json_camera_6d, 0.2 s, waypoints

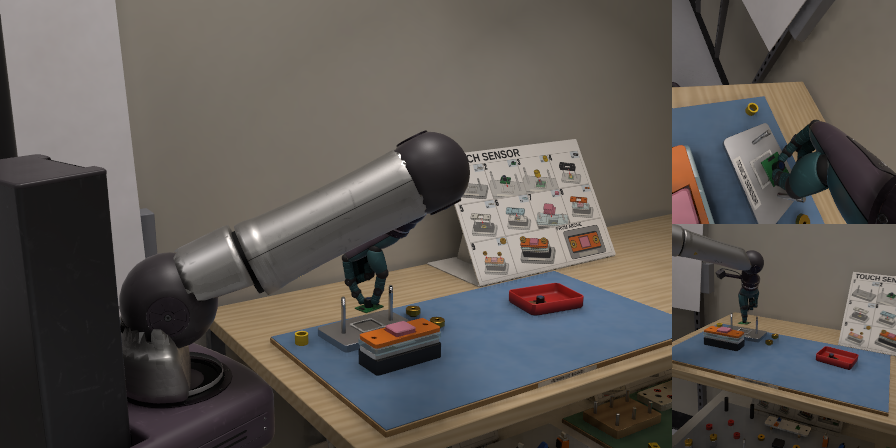R 57 131 1378, 11 96 24, -89 -1 45, 4, tips 15 34 124, 16 59 125, 6 45 63, -10 43 56, -22 42 51. Base. Camera 571, -1 -96 -26
{"arm": {"position": [0.057, 0.131, 1.378], "rotation": [-0.438, 0.265, -0.859, -0.892, -0.010, 0.452], "gripper": 0.004, "thumb": [0.015, 0.034, 0.124], "index": [0.016, 0.059, 0.125], "middle": [0.006, 0.045, 0.063], "ring": [-0.010, 0.043, 0.056], "little": [-0.022, 0.042, 0.051]}, "base": [0.000, 0.000, 0.000]}

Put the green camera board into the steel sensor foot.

{"arm": {"position": [0.057, 0.156, 1.385], "rotation": [-0.438, 0.268, -0.858, -0.891, -0.003, 0.454], "gripper": 0.000, "thumb": [0.016, 0.043, 0.121], "index": [0.017, 0.049, 0.122], "middle": [0.006, 0.044, 0.063], "ring": [-0.010, 0.043, 0.056], "little": [-0.021, 0.041, 0.052]}, "base": [0.000, 0.000, 0.000]}
